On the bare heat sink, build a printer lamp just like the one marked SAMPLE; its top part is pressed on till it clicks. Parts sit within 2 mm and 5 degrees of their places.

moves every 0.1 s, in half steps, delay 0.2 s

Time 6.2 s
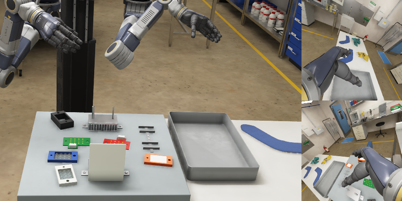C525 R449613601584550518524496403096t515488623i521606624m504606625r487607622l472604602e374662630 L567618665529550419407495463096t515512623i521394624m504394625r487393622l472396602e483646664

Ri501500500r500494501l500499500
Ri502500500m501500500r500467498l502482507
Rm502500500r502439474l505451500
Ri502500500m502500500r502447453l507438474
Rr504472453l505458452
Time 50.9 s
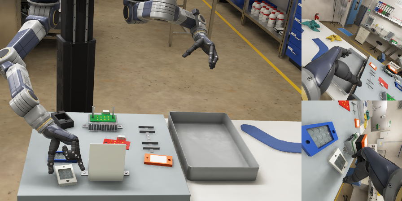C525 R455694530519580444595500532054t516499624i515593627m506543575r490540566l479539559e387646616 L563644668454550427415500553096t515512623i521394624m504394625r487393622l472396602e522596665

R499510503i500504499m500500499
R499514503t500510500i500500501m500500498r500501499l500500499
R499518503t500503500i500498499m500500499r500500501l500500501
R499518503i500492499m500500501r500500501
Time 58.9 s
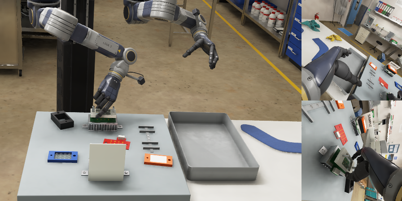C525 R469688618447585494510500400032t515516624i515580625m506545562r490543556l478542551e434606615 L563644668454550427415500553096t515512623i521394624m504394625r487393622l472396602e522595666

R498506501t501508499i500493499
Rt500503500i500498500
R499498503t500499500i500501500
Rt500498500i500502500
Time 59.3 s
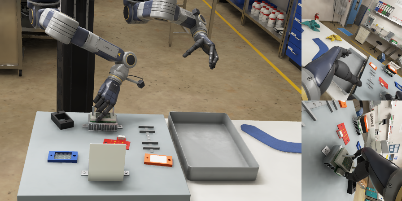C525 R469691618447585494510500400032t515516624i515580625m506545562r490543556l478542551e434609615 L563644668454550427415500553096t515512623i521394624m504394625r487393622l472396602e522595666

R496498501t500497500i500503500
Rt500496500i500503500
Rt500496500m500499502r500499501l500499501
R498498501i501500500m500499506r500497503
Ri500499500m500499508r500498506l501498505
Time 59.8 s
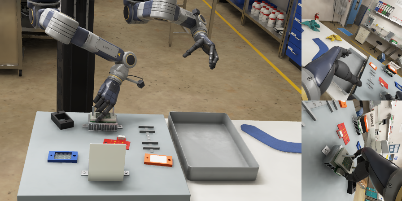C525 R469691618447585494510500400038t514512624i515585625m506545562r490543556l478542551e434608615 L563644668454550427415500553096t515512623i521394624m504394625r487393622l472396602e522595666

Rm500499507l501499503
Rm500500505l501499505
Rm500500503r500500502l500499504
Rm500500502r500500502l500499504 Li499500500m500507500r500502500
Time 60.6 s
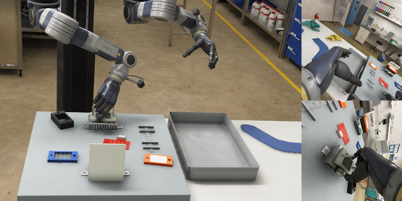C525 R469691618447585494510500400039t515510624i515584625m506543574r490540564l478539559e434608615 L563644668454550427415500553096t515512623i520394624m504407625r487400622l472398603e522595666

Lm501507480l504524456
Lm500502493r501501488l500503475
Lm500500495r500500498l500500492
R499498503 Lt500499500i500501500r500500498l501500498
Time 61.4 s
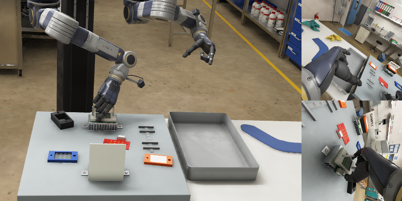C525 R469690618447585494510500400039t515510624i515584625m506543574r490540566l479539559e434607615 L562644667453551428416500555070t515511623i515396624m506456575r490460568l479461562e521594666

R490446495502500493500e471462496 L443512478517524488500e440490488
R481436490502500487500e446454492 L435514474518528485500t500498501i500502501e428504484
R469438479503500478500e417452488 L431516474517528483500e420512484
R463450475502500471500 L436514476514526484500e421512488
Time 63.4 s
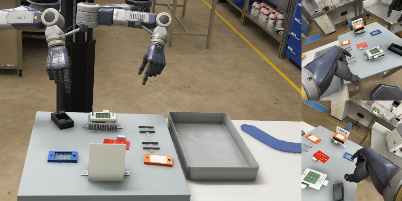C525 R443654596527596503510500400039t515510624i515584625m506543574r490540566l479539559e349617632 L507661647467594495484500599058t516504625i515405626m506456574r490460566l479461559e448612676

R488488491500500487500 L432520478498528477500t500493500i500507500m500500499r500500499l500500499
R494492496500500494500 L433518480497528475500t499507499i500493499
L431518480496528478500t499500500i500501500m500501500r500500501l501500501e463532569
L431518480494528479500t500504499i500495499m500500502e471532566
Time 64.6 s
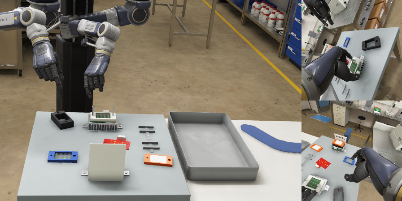C525 R438649592542590505510500401039t515510624i515584625m506543574r490540566l479539559e342625642 L461675630519598489550499587044t515494625i515415626m506456574r490460565l479461559e426641719

Le536572489
Le542568487
Le546566486
Le548560485
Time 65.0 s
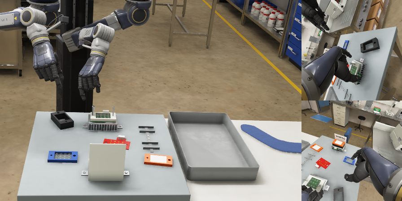C525 R438649592542590505510500401039t515510624i515584625m506543574r490540566l479539559e342625641 L460675630520597488551500586050t515497625i515409626m506456574r490460566l479461560e432653718

Le549554482
Le551550482
Le553544481
Le553538481
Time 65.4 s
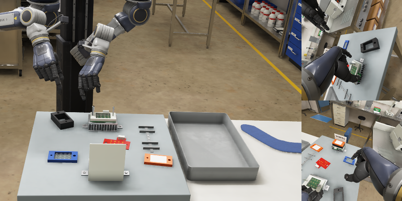C525 R438649592542590505510500401039t515510624i515584625m506543574r490540566l479539559e342625642 L460675630520597488551500586050t515497625i515409626m506456574r490460566l479461560e443667715

Le553534481
L484504497496508495500t500499500i500502500e542528491
L458514490491520488500t500486500i500514500m500500498r500500498l500500498
L437518485488526483500t500499500i500501500m500500501r500500499l501500500
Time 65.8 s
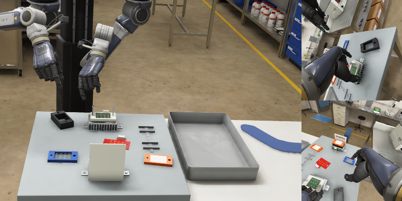C525 R438649592542590505510500401039t515510624i515584625m506543574r490540566l479539559e342625642 L460675630520597488551500586050t515497625i515409626m506456574r490460566l479461560e454676711

L432520482485528482500t501486499i501514499m500500499r500500498l500500499
L434520483483528483500t500505499i500495499m500500501r500500501l500500501
L437522485482530485500
L444524486483528487500t499507500i499492500
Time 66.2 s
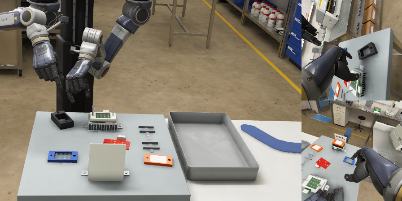C525 R438649592542590505510500401039t515510624i515584625m506543574r490540566l479539559e342625642 L447679625529592474567499574033t516487625i516421626m506456574r490460565l479461559e459680714

L458526490483524489500
L473524495487518492500
L487518500492512495500i500501500
L496510501495508498500
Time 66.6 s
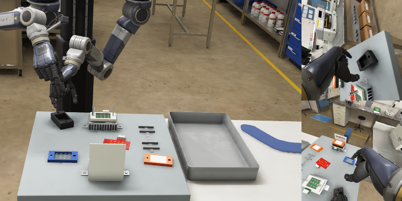C525 R438649592542590505510500401039t515510624i515584625m506543574r490540566l479539559e342625642 L435685621532585457580500559044t515494625i515412625m506456574r490460566l478461560e463683717

hold
hold
hold
L501500504
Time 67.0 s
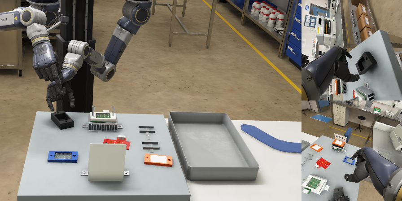C525 R438649592542590505510500401039t515510624i515584625m506543574r490540566l479539559e342625642 L434687621531583453583500555044t515494625i515413625m506456574r490460566l478461560e464684717

hold
hold
L501498502
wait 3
R502498506
L503498501
hold
hold
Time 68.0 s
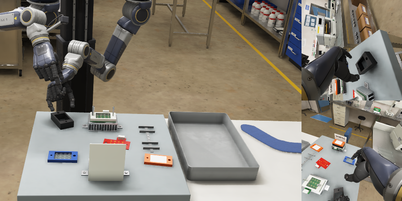C525 R438649592542590505510500401039t515510624i515584625m506543574r490540566l479539559e342625642 L434687621531583453583500556044t515494625i515413625m506456574r490460566l478461560e464684718

hold
L499506504
L501514502e499502509
L501524502
L501532502
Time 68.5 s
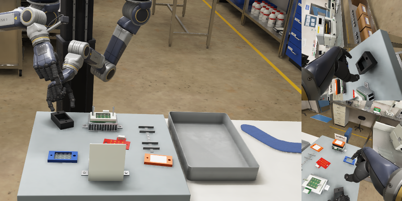C525 R438649592542590505510500401039t515510624i515584625m506543574r490540566l479539559e342625642 L435687621531583453583500556044t515494625i515413625m506456574r490460566l478461560e465684718

L501530504
R503500501 L501524502
L501520502
R501498504 L501516502
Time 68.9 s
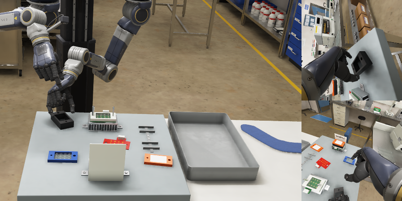C525 R438649592542590505510500401039t515510624i515584625m506543574r490540566l479539559e342625641 L435694621531583453583500556044t515494625i515413625m506456574r490460566l478461560e467686720

L501512504
L499508504
hold
L501500502
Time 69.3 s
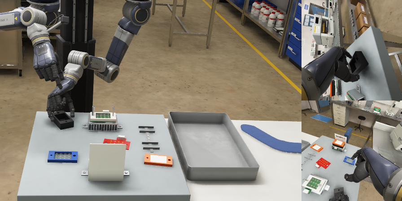C525 R438649592542590505510500401039t515510624i515584625m506543574r490540566l479539559e342625641 L435698621531583453583500556044t515494625i515413625m506456574r490460566l478461560e469687721

Lt500497500i500504500
Lt500490500i500512500
Lt500490500
Lt500491500i500505500
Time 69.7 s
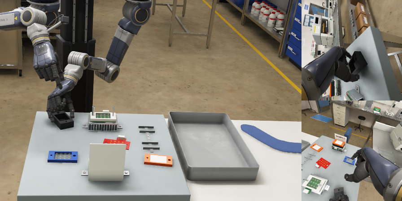C525 R438649592542590505510500401039t515510624i515584625m506543574r490540566l479539559e342625641 L435698621531583453583500556041t515492625i515416625m506456574r490460566l478461560e469687721

Lt501499500
Lt501495499i501507499m500500497r500500498l501499498
Lt501492499i502512499r500500497
Lt500491499m500500497r500500497l501500497
Lt500487498i501513498m500500497r500500497l500500498
Lm500500497r500500497l500500498
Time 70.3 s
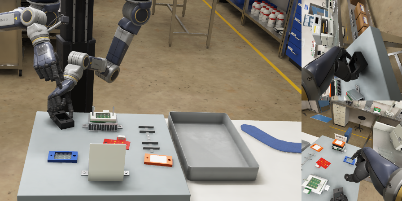C525 R438649592542590505510500401039t515510624i515584625m506543574r490540566l479539559e342625641 L435698620531583453583500556033t515487624i515422625m506456572r490460564l479460558e469687721

Lm500500497r500500497l500500498
Lm500500497r500500497l501499498
L501492502
L501484502m500500497r500499497l500499498
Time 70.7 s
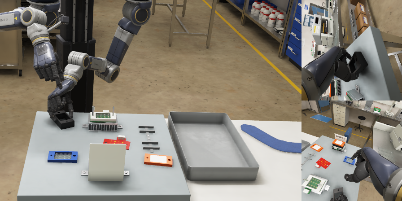C525 R438649592542590505510500401039t515510624i515584625m506543574r490540566l479539559e342625641 L435698621531583453583500556033t515487624i515423625m506456568r490460560l479460555e469687721

L501470504499498498500
L501456504499494498500
L498436501500484500500m500499498r499499499l500499498
L498422501500472500500e446466481
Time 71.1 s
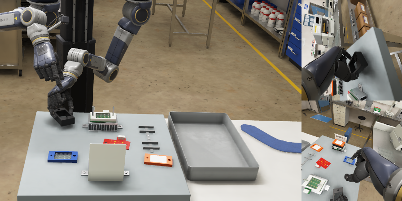C525 R438649592542590505510500401039t515510624i515584625m506543574r490540566l479539559e342625641 L435694621532582454582499557033t515487624i515423625m506456565r490459557l479459553e467686720

L496418501500466500500e440460481
L498422501500464500500r500498499e443458478
L506432500500464500500e451460477
L516442498500464500500e461462480
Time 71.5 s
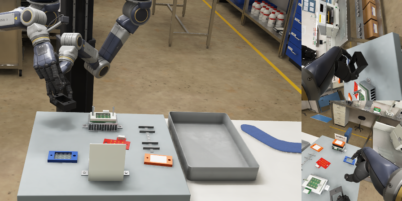C525 R438649592542590505510500401039t515510624i515584625m506543574r490540566l479539559e342625641 L434677620541583462569500573033t515487624i515423625m506455563r490458557l478458551e457679716

L529460498500464500500
L542476498499464498500
L556494497499464498500
L566508495500464500500
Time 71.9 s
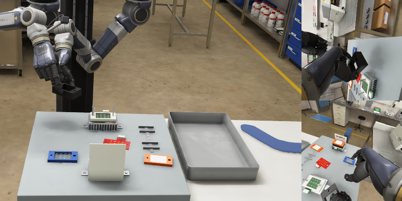C525 R438649592542590505510500401039t515510624i515584625m506543574r490540566l479539559e342625641 L439667620550583475546500589033t515487624i515423625m506455563r490457556l478458551e449671711

L573516495500464500500
L575516494500464500500
L575518494500464500500
L571518496499466498500e507502489
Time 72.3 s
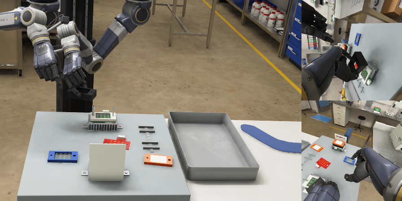C525 R438649592542590505510500401039t515510624i515584625m506543574r490540566l479539559e342625641 L457669619555583491516500599033t515487624i515423625m506455563r490457556l478458551e451671708

L563514496499470498500
L551510499498476501500
L534508500500484500500
L522504501500490500500
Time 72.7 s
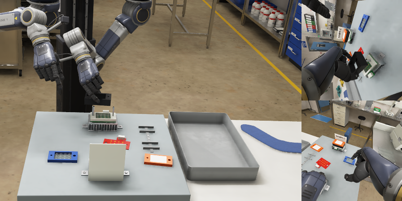C525 R438649592542590505510500401039t515510624i515584625m506543574r490540566l479539559e342625641 L470673618556583504493500600033t515487624i515423625m506455563r490457556l478458551e452672705

L511500502499494498500
hold
L503498503500500500500
hold
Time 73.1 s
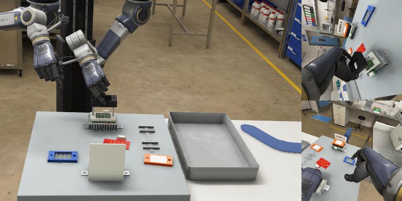C525 R438649592542590505510500401039t515510624i515584625m506543574r490540566l479539559e342625641 L473673618556582507487500599033t515487624i515423625m506455563r490457556l478458551e453672704

L501500502
hold
hold
hold
L499502504498498501500
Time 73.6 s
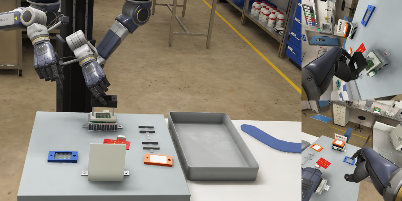C525 R438649592542590505510500401039t515510624i515584625m506543574r490540566l479539559e342625641 L474674618556583507488500599033t515487624i515423625m506455563r490457556l478458551e453672704

L499506504
L501506502
L501506502
L501506502
L499508503
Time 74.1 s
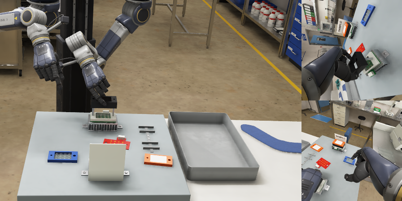C525 R438649592542590505510500401039t515510624i515584625m506543574r490540566l479539559e342625641 L473675618556583507487500599033t515487624i515423625m506455563r490457556l478458551e454673705

L501508504
L501506504
hold
L501500502t502488499
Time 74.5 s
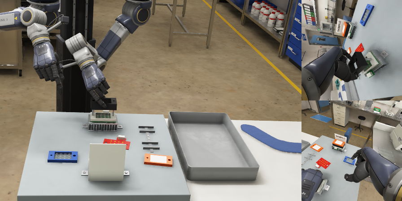C525 R438649592542590505510500401039t515510624i515584625m506543574r490540566l479539559e342625641 L473677618556583507487500599033t515487624i515423625m506455563r490457556l478458551e454673705

hold
hold
L501504504
L501512504
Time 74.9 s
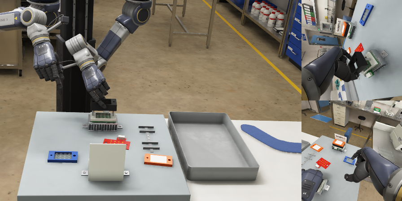C525 R438649592542590505510500401039t515510624i515584625m506543574r490540566l479539559e342625641 L473677618556583507487500599033t515487624i515423625m506455563r490457556l478458551e454674706

L501522502
L499530503
L499528503
L501522502
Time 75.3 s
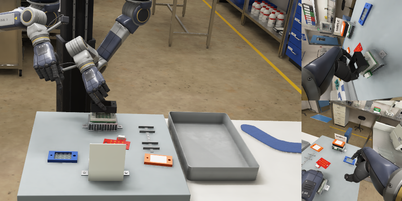C525 R438649592542590505510500401039t515510624i515584625m506543574r490540566l479539559e342625641 L473681618556583507487500599033t516487624i515423625m506455563r490457556l478458551e456676707

L501514502
L501508504t500490499i501509499
Lt500497500i500503500
L501498502t500501500i500499500
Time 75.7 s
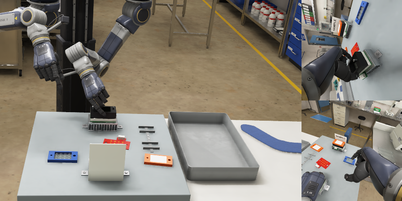C525 R438649592542590505510500401039t515510624i515584625m506543574r490540566l479539559e342625641 L473686618556583507487500599033t515487624i515423625m506455563r490457556l478458551e457677708

Lt500502500i500498500
Lt500503500i500497500
L501498504t500504500i500496500
Li500495500m500501505r500502503l500502504
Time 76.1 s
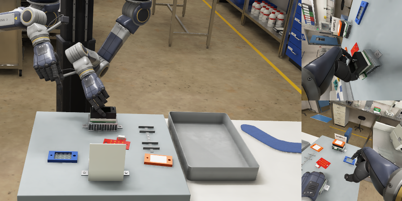C525 R438649592542590505510500401039t515510624i515584625m506543574r490540566l479539559e342625641 L473686618556583507487500599037t515490624i515421625m506455563r490457556l478458551e457677708

Lt501500500m500502507r500503504l500501503
Lt500499500m500502507r500502507l501502506
L501498502m500500506l500500503
Lt500499500m500499504r500501503l500500503
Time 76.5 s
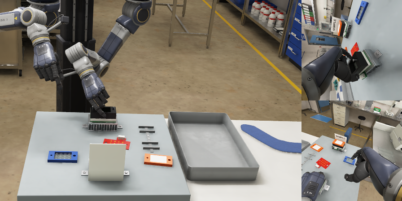C525 R438649592542590505510500401039t515510624i515584625m506543574r490540566l479539559e342625641 L473686618556583507487500599041t515492624i515416625m506457569r490459559l478460554e457677708

Lm500499503r500500502l500500502
L501492504r500500502
L501484504r500500502
L501468502l501500501
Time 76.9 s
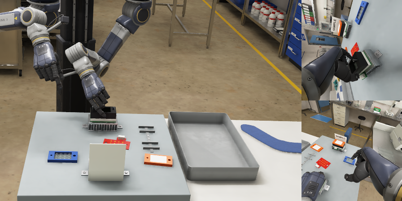C525 R438649592542590505510500401039t515510624i515584625m506543574r490540566l479539559e342625641 L473685618556583507487500599040t515491624i515416625m506456574r490460565l478460558e457677708

L504456499r500500501e480478486
L518452485500502500500l500501501
L537458467501506497500i500499500
L558484449501506497500
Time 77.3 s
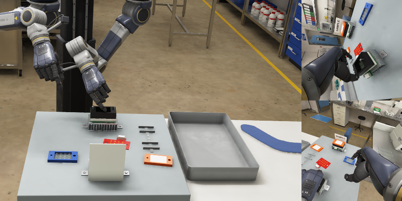C525 R438649592542590505510500401039t515510624i515584625m506543574r490540566l479539559e342625641 L475677616556583507487500599040t515491624i515416625m506456574r490460566l479461559e454673705

L569510437499506498500t500501500
L574522433499508498500l501500500
L574526433499508498500i500499500
L572526434497506499500e527484456
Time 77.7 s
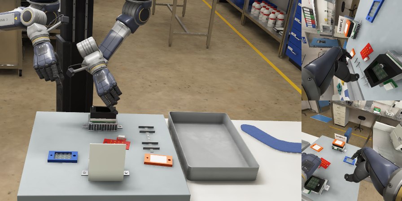C525 R438649592542590505510500401039t515510624i515584625m506543574r490540566l479539559e342625641 L487676605557582505491500600041t515491624i515415625m506456574r490460566l478461560e457670697

L571524432497506499500t500501500e528480454
L573524431499508498500e537480450
L573526431499508498500i500499500e544478450
L573526431497508499500e548474451
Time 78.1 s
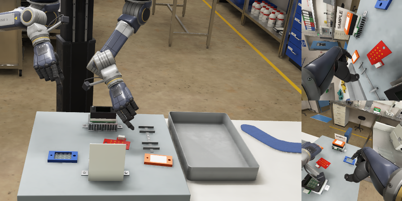C525 R438649592542590504510500401039t515510624i515584625m506543574r490540566l479539559e342625641 L505682587559581503497499600042t515492624i515414625m506456574r490460566l479461560e465665684

L572524434497508499500t500501500e553470451
L564520443497506499500e552468456
L553518451497506499500
L536512466
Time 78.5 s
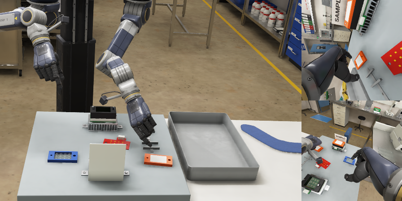C525 R438649592542590505510500401039t515510624i515584625m506543574r490540566l479539559e342625642 L521688572560580500502499600043t515493624i515414625m506456574r490460566l479461560e476659673

L521508482
L509502495
L503500501
hold
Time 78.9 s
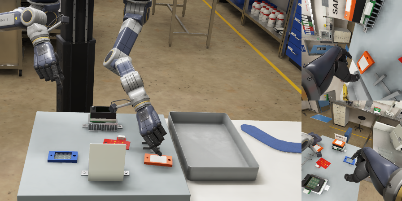C525 R438649592542590505510500401039t515510624i515584625m506543574r490540566l479539559e342625642 L526690567560580499503499600043t515493624i515414625m506456574r490460566l479461560e482655669

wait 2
L501506502
L501512502
L499522503
L499532503
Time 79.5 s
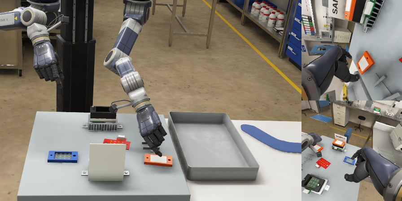C525 R438649592542590505510500401039t515510624i515584625m506543574r490540566l479539559e342625642 L526691566560580498503500600043t515493624i515414625m506456574r490460566l479461560e483655669

L499532504
L501526504
L501520502
L501516504
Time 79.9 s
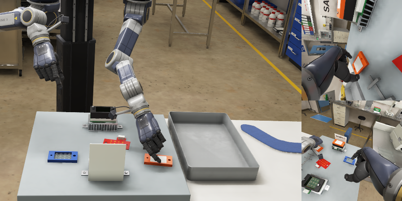C525 R438649592542590505510500401039t515510624i515584625m506543574r490540566l479539559e342625642 L526697566560580498503500600043t515493624i515414625m506456574r490460566l479461560e484657670

L501510504
L501506504
hold
hold
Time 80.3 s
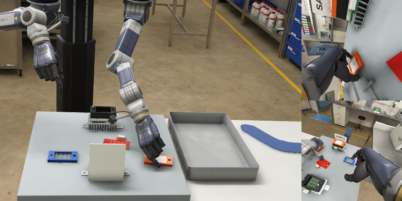C525 R438649592542590505510500401039t515510624i515584625m506543574r490540566l479539559e342625642 L526701566560580498503500600043t515493624i515414625m506456574r490460566l479461560e485658670

Lt500496500i500504500
Lt500488500i500512500
Lt500496500i500504500
Lt501492500i501507500m500500497r500500497l500500498
Lt501491499i501508499l501500497
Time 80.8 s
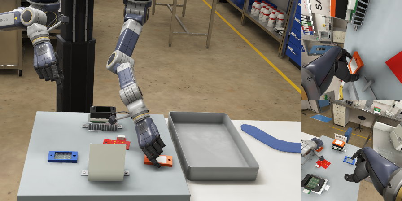C525 R438649592542590505510500401039t515510624i515584625m506543574r490540566l479539559e342625642 L526701566560580498503500600037t514489624i515418626m506456574r490460566l479461560e485658670

Lm500500497r500500497
Lt501490499i501511499m500500497r500500497l501500497
Lt501490499m500500497r500500497
Lm500500497r500500497l500500498
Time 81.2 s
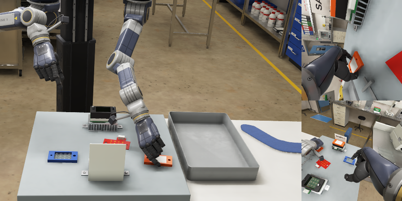C525 R438649592542590505510500401039t515510624i515584625m506543574r490540566l479539559e342625642 L526701566560580498503500600032t515485624i515421625m506456571r490460563l479461557e485658670

Lt501489499m500500497r500500497l500500498
L499492504
L499484504500502500500m500500497r500499498l500499498
L501466502500506500500
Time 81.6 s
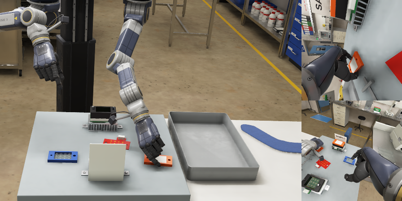C525 R438649592542590505510500401039t515510624i515584625m506543574r490540566l479539559e342625642 L526701566560580498503500600032t514485624i515421625m506456567r490460560l479461554e485658670

L501452504500510500500
L498448507498520501500m500499498r500499499l500499499
L496456512500532500500e478506510
L492466518500538500500
